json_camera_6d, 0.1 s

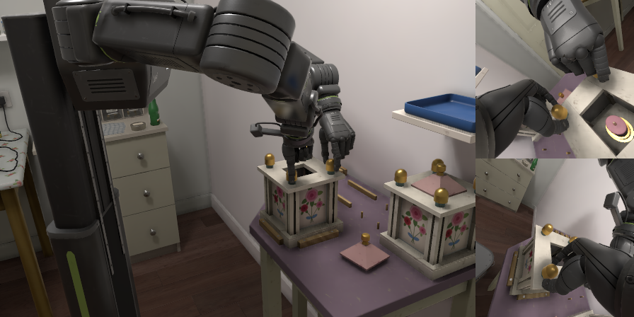R 119 32 912, 6 92 37, 14 -38 91, 18, tips 13 18 104, 13 60 105, 6 38 53, -8 36 47, -18 35 43. L 215 11 948, 6 92 38, -25 -35 90, 20, tips 16 -17 104, 13 -62 105, 5 -37 56, -9 -34 50, -19 -34 45. Base. Camera 555, -6 -93 -37
{"right": {"position": [0.119, 0.032, 0.912], "rotation": [-0.989, 0.008, 0.150, 0.135, -0.380, 0.915], "gripper": 0.018, "thumb": [0.013, 0.018, 0.104], "index": [0.013, 0.060, 0.105], "middle": [0.006, 0.038, 0.053], "ring": [-0.008, 0.036, 0.047], "little": [-0.018, 0.035, 0.043]}, "left": {"position": [0.215, 0.011, 0.948], "rotation": [-0.966, 0.152, -0.210, -0.252, -0.350, 0.902], "gripper": 0.020, "thumb": [0.016, -0.017, 0.104], "index": [0.013, -0.062, 0.105], "middle": [0.005, -0.037, 0.056], "ring": [-0.009, -0.034, 0.050], "little": [-0.019, -0.034, 0.045]}, "base": [0.000, 0.000, 0.000]}

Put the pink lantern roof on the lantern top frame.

{"right": {"position": [0.119, 0.027, 0.910], "rotation": [-0.989, 0.008, 0.149, 0.135, -0.380, 0.915], "gripper": 0.019, "thumb": [0.013, 0.017, 0.104], "index": [0.013, 0.061, 0.105], "middle": [0.006, 0.037, 0.060], "ring": [-0.008, 0.034, 0.053], "little": [-0.018, 0.033, 0.048]}, "left": {"position": [0.215, 0.007, 0.947], "rotation": [-0.966, 0.152, -0.210, -0.252, -0.350, 0.902], "gripper": 0.020, "thumb": [0.014, -0.017, 0.104], "index": [0.012, -0.063, 0.105], "middle": [0.005, -0.037, 0.061], "ring": [-0.009, -0.035, 0.052], "little": [-0.018, -0.033, 0.048]}, "base": [0.000, 0.000, 0.000]}
